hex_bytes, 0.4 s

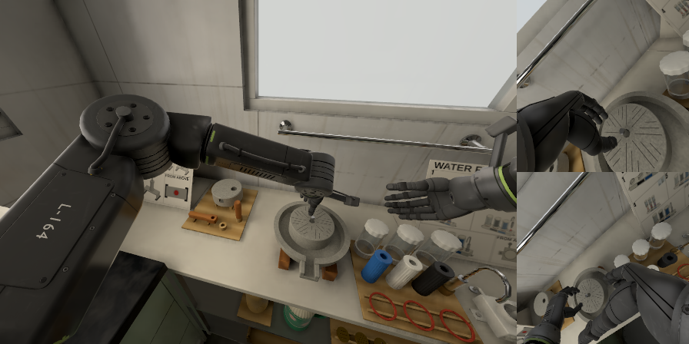R 270 240 260, -84 40 36, 53 75 40, 81, tips 13 -10 103, 18 89 104, 3 90 105, -11 90 102, -24 88 86. L 153 364 344, 0 100 1, -39 1 -92, 31, tips 13 -18 104, 18 -61 105, 3 -61 106, -11 -62 102, -23 -61 92. Base. Camera 547, 0 58 82, 100 0 0

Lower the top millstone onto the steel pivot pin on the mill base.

9627ADB6080080080000080080080080080080080080080080080080080080080057B78477E76FA795639AB80080080080080080080C7F47F3800800800800800800800800800
